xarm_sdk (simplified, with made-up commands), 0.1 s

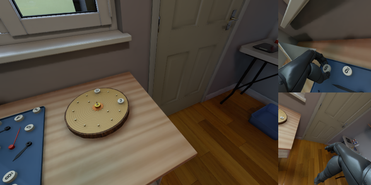R 299 -377 362, 1 0 -100, 100 0 1, 96, tips 15 -12 123, 21 106 124, 4 106 125, -13 107 122, -28 104 102. L 425 685 55, 0 0 -100, -22 -98 0, 23, tips 15 -27 124, 24 -66 125, 6 -66 126, -10 -41 58, -21 -40 52. Base. Head 3 29. Camera 185 6 464, 76 4 -65, 5 -100 -1
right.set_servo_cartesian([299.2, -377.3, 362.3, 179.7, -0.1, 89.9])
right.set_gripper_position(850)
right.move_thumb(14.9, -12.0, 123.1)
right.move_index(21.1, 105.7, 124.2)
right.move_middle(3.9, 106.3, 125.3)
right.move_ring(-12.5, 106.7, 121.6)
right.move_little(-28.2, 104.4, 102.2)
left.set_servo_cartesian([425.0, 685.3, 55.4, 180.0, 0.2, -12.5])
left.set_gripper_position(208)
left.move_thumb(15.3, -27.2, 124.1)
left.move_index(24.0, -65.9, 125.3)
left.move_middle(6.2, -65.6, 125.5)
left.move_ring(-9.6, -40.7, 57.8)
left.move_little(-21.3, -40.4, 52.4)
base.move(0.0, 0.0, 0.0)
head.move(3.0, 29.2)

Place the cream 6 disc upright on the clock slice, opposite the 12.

right.set_servo_cartesian([298.6, -377.8, 362.3, 179.7, -0.2, 89.9])
left.set_servo_cartesian([430.0, 629.0, 75.4, 179.9, 0.2, -31.0])
left.set_gripper_position(76)
left.move_thumb(16.0, -39.3, 121.0)
left.move_index(22.9, -58.7, 123.4)
left.move_middle(6.0, -58.3, 122.5)
left.move_ring(-9.7, -40.9, 57.6)
left.move_little(-21.3, -41.3, 51.6)
base.move(0.1, 0.0, 0.0)
